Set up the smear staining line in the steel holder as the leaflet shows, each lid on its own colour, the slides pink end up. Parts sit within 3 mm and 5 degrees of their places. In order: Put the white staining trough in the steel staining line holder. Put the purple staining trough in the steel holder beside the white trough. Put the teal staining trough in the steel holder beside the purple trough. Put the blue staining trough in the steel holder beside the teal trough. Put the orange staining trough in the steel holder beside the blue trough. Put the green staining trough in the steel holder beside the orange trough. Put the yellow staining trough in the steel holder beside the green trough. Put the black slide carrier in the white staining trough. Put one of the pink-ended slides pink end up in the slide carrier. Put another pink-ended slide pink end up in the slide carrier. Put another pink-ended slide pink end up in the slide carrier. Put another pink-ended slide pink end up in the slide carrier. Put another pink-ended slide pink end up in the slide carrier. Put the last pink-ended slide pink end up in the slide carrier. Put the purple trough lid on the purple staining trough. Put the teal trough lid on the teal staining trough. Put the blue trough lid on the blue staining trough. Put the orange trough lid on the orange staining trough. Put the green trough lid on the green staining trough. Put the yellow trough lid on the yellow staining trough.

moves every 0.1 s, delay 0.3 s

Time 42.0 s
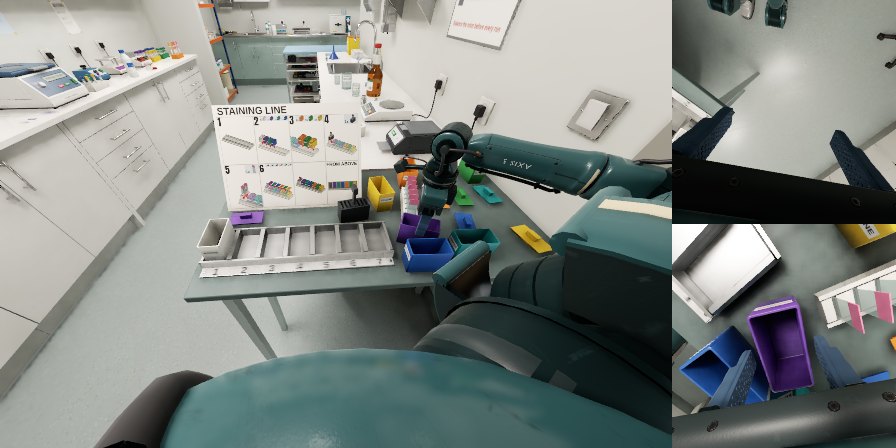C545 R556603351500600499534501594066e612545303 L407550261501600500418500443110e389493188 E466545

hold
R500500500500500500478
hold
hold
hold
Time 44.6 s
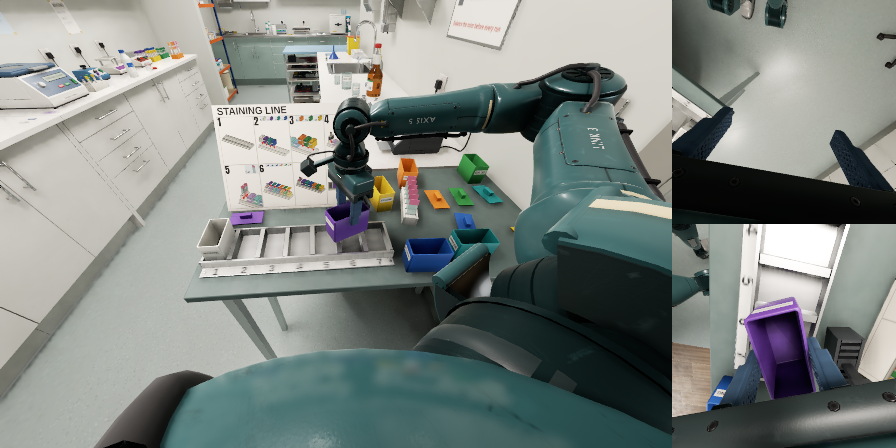C545 R507592348500600500450501586049e579526334 L407550261501600500418500443110e389493188 E466545

R462498497501481500500e464492507
R461498498500480500500
R461499497500480500500
R462499497500481501500
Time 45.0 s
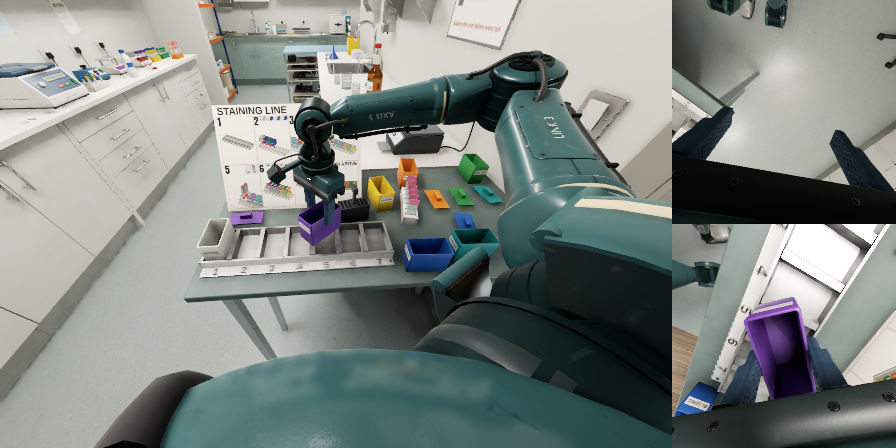C545 R490591347500600500427501569049e563523339 L407550261501600500418500443110e389493188 E466545

R462499497501481501500
R462499498501480500500
R461499497500480500500
R461499497500481500500
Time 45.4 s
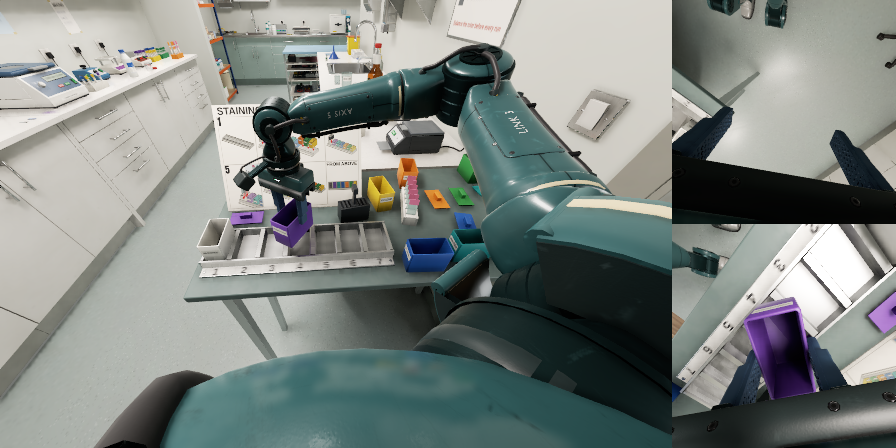C545 R474591346500600500411501545049e547522341 L407550261501600500418500443110e389493188 E466545

R463500497500482501500
R466501498501483501500
R471504498501485501500
R478507498501488500500
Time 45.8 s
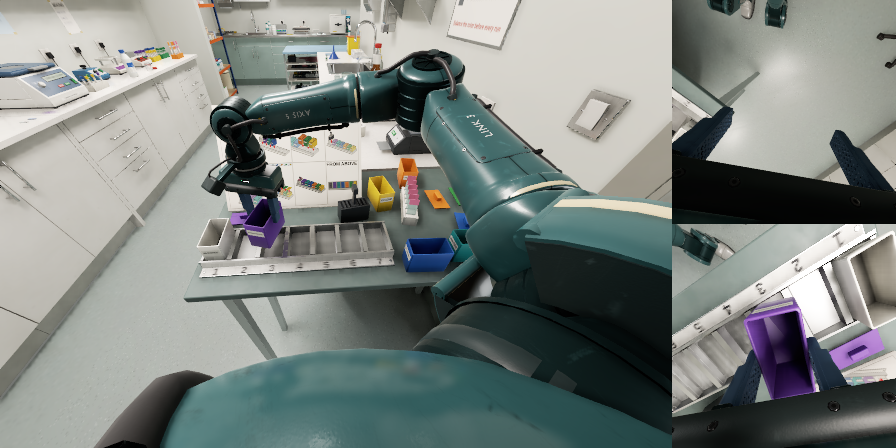C545 R458590345501600500402501519049e531524340 L407550261501600500418500443110e389493188 E466545

R486511499500492500500
R493510500
R497505501
hold
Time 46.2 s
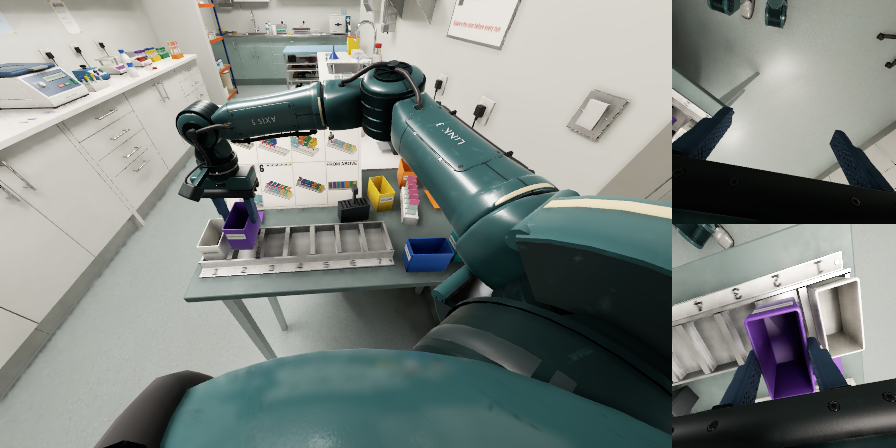C545 R446592344500600500400500497049e519527338 L407550261501600500418500443110e389493189 E466545

hold
hold
R502502499500499500500
R504505499499499499500
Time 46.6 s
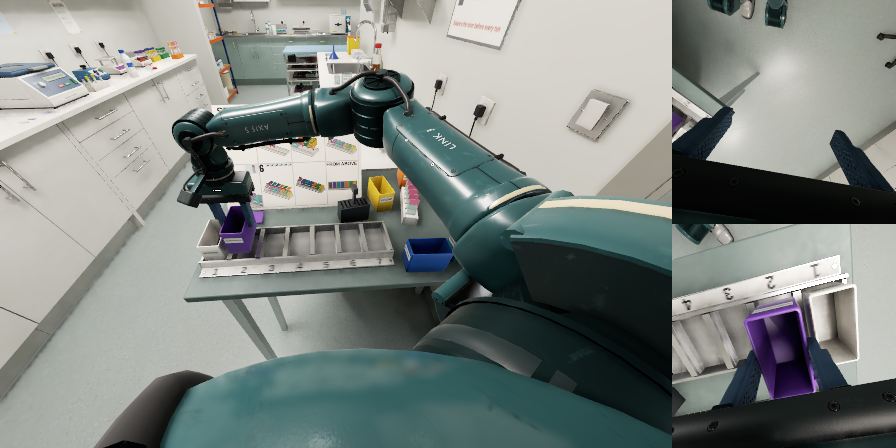C545 R444595344500600500400500494049e517528337 L407550261501600500418500443110e389493189 E466545

R503509499e500501500
R501511500
R500512500
R500514500
R500514500
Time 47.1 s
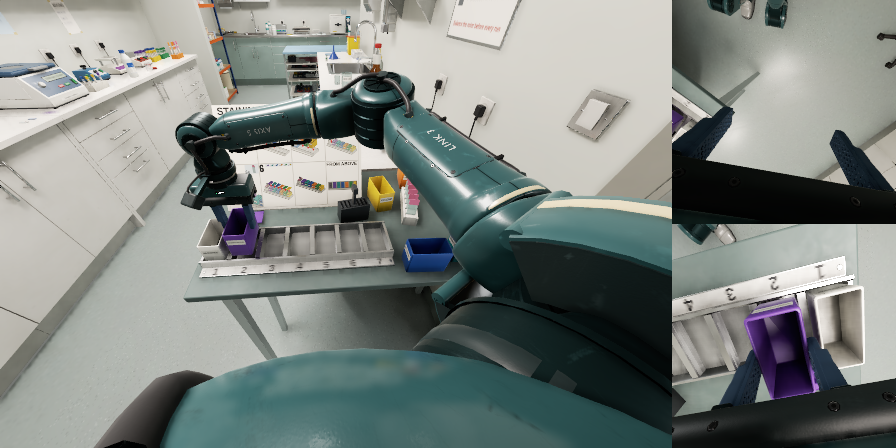C545 R445597344501600499400501493049e517529337 L407550261501600500418500443110e389493188 E466545

R500511500
R500506500
R500502500
hold
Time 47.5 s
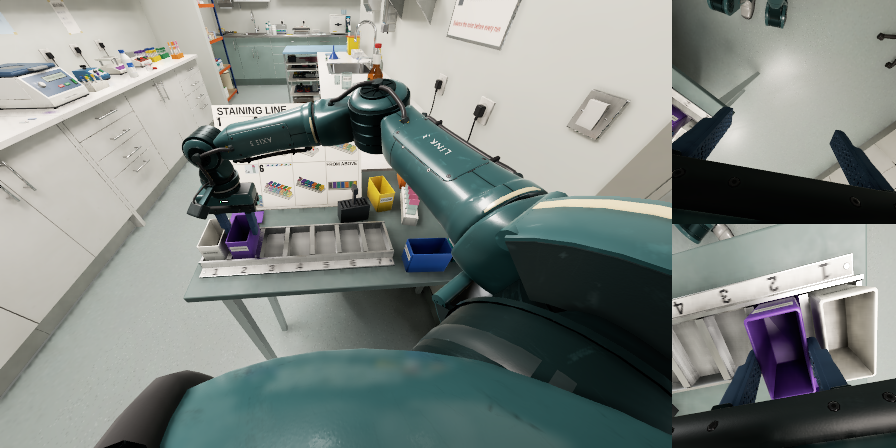C545 R445602344501600499400501493049e517531337 L407550261501600500418500443110e389493188 E466545

hold
R500500500500500500510
R500500500500500500509
hold
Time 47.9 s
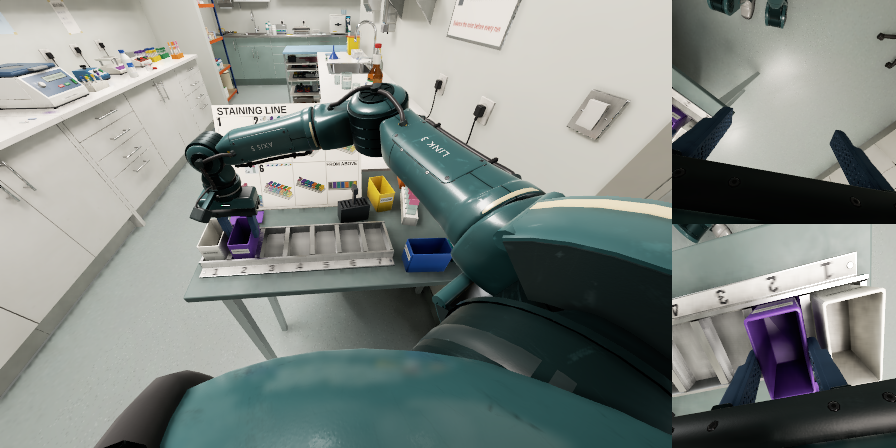C545 R445604344501600499400501493049e517532337 L407550261501600500418500443110e389493188 E466545

hold
R500497499
R501485499
R505472500500502500500
R522471500500507500500
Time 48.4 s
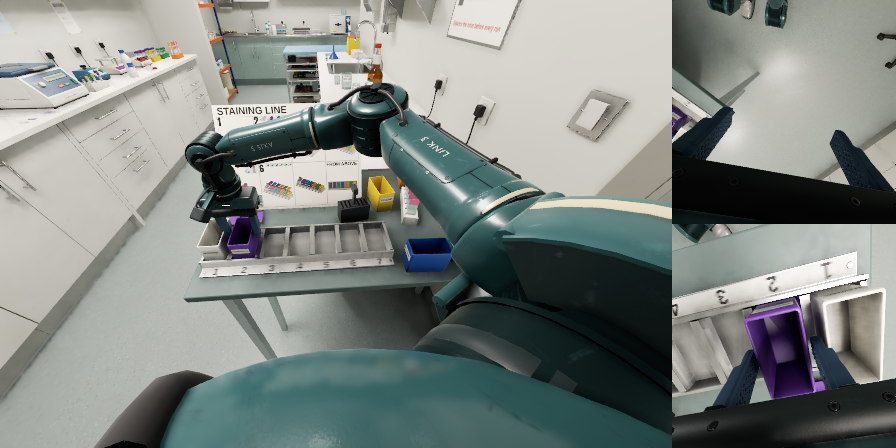C545 R445604344501600499400501493058e517532337 L407550261501600500418500443110e389493188 E466545

R542478499500513500500
R555489499500517500500
R558496499499519500500
R558500499499519499500e556494503
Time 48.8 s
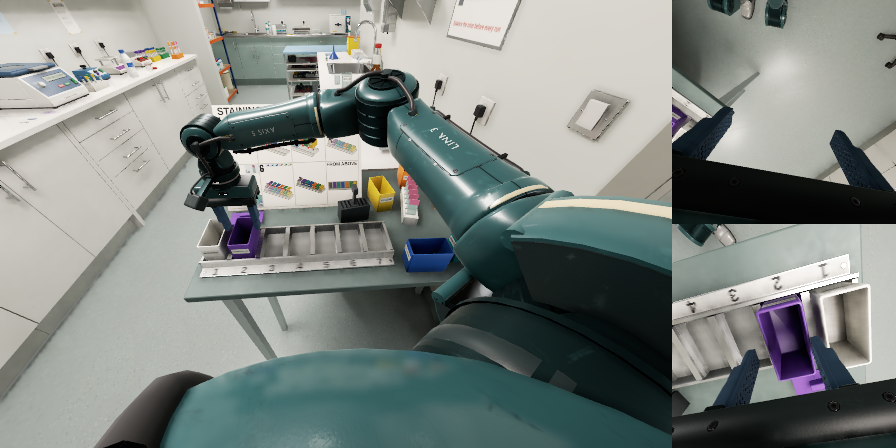C545 R448595344501600499400501497058e521527338 L407550261501600500418500443110e389493189 E466545

R559500499500519499500e556493498
R558500498500519499500
R559500498500519500500
R559499499499519500500
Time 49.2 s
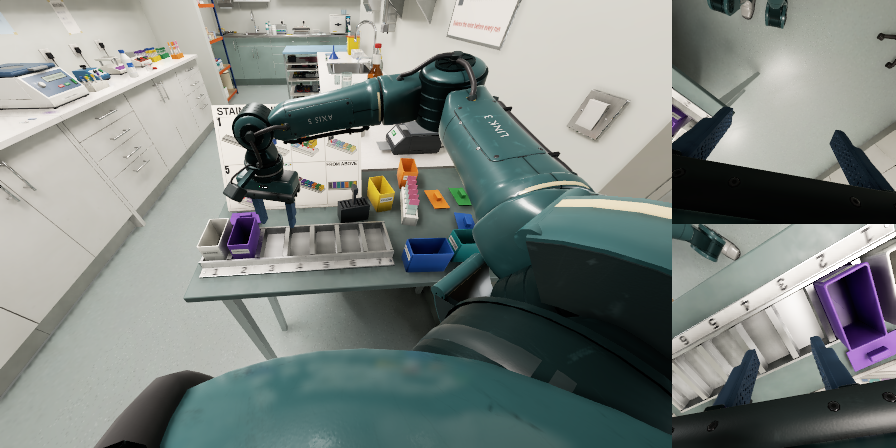C545 R471592343500600499403500522058e544524341 L407550261501600500418500443110e389493188 E466545

R560500499499519499500
R559500498500519499500
R559500498500519499500
R559500499500519499500
